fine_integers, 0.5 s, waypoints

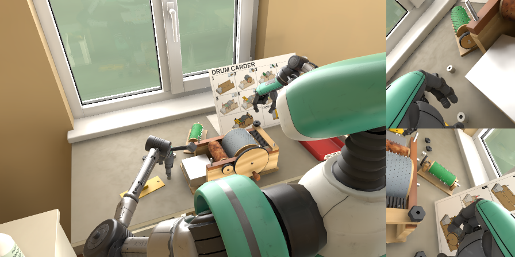R 647 -218 1002, -1 -1 -100, 53 85 -1, 22, tips 15 21 124, 15 73 126, 6 43 74, -10 40 66, -21 39 59. L 570 203 895, 0 3 -100, -96 27 1, 30, tips 15 -25 124, 23 -69 125, 6 -69 125, -10 -40 66, -21 -39 60. Base. Camera -215 330 1655, 77 -23 -59, -32 -95 -5
64723,-21790,100160,-8683,-30148,178,2171,1480,2149,12425,1535,7296,12576,611,4343,7393,-992,4016,6582,-2100,3907,5940,57003,20349,89548,-18956,24884,360,2972,1516,-2454,12433,2340,-6927,12524,631,-6923,12495,-1011,-4010,6584,-2149,-3902,5965,0,0,0

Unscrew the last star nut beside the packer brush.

61493,-17234,101725,-4494,-30979,127,2161,1467,2160,12425,1526,7267,12572,608,4356,7417,-996,4019,6530,-2155,3916,5891,57001,20357,89547,-18957,24886,356,2956,1442,-2392,12431,2338,-6886,12525,630,-6931,12492,-1019,-4031,6546,-2123,-3905,5969,4,16,-7
